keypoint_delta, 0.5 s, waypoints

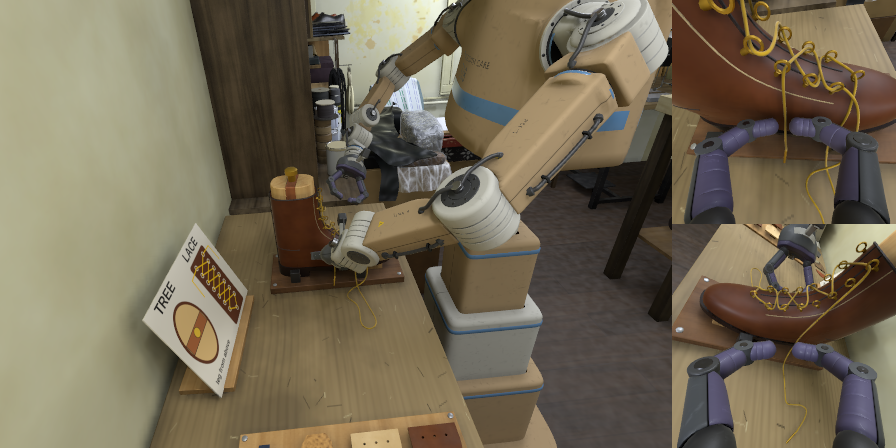R 0 492 942, -21 47 -86, -86 -50 -7, 15, tips 0 -16 130, 0 16 130. L -32 558 783, -19 59 79, 98 9 16, 10, tips 0 13 129, 0 -13 131. Base. Camera 642, -2 51 86, 100 5 0

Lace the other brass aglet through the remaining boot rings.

R500500501503503500496498500t500500500i500500500 L498500504491499499509501501t500495501i500508500 B500500500
